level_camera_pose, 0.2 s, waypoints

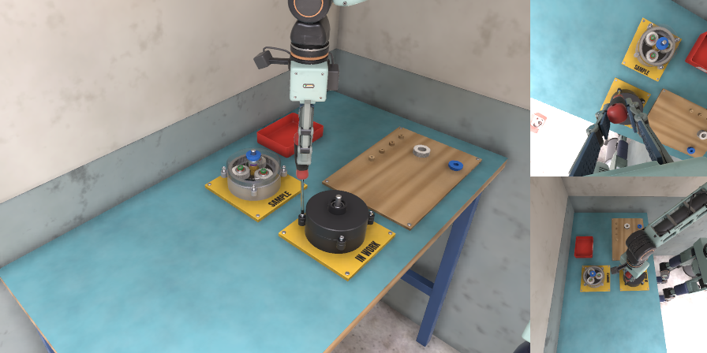R 70 488 738, 0 100 1, 6 -1 100, 31. Base. Camera 1583, -1 60 80, 100 1 0
R517622434500600501506499600031 B500500500

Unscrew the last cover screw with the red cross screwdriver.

R518623434500600501457500590000
